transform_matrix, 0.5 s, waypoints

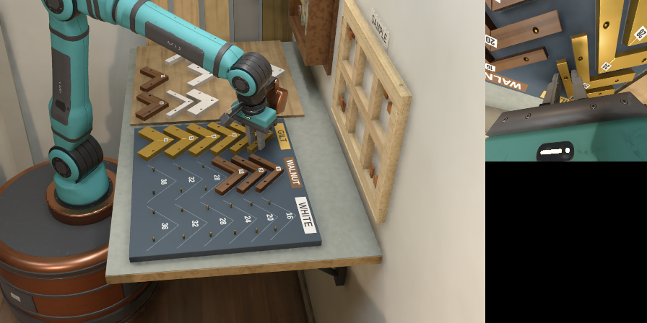R 569 -417 34, 11 10 -99, -63 78 1, 21. Camera 254 -1600 946, 18 76 -62, 97 -23 0
matrix: -0.772 -0.626 0.113 0.569 -0.618 0.780 0.098 -0.417 -0.150 0.006 -0.989 0.034; gripper: 0.021

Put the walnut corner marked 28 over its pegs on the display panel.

matrix: -0.771 -0.626 0.116 0.568 -0.619 0.780 0.094 -0.415 -0.149 0.000 -0.989 0.056; gripper: 0.019
